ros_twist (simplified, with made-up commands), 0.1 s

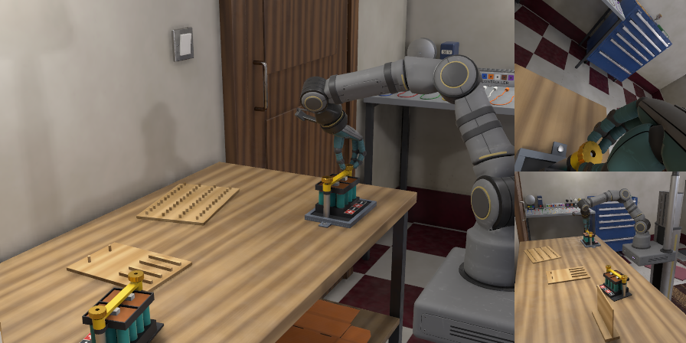R 452 -152 103, 0 0 -100, -50 -86 0, 19, tips 12 24 104, 20 56 105, 5 55 104. Base. Camera -134 1259 573, 49 -82 -30, -86 -51 -3

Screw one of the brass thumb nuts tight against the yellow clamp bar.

twist: {linear: {x: 0.000, y: 0.000, z: 0.000}, angular: {x: -0.01, y: -0.01, z: -0.13}}
gripper: {position: 0.005}
thumb: {thumb_x: 0.000, thumb_y: -0.015, thumb_z: 0.006}
index: {index_x: -0.001, index_y: 0.005, index_z: 0.010}
middle: {middle_x: 0.000, middle_y: 0.000, middle_z: 0.000}
cmd_vel: {linear: {x: 0.000, y: 0.000}, angular: {z: 0.00}}
